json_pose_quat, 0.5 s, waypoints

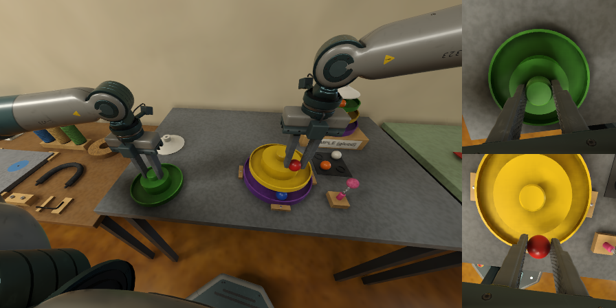R 475 -77 995, 1 -1 -100, 16 -99 1, 34. L 383 364 911, 0 0 -100, 16 -99 0, 39. Camera 133 23 1324, 70 19 -69, 26 -97 0
{"right": {"position": [0.475, -0.077, 0.995], "rotation": [0.004, 0.997, 0.081, 0.004], "gripper": 0.034}, "left": {"position": [0.383, 0.364, 0.911], "rotation": [0.002, -0.997, -0.082, 0.000], "gripper": 0.039}}

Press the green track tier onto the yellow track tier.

{"right": {"position": [0.454, -0.063, 0.941], "rotation": [0.001, 0.997, 0.081, 0.001], "gripper": 0.030}, "left": {"position": [0.384, 0.364, 0.963], "gripper": 0.030}}
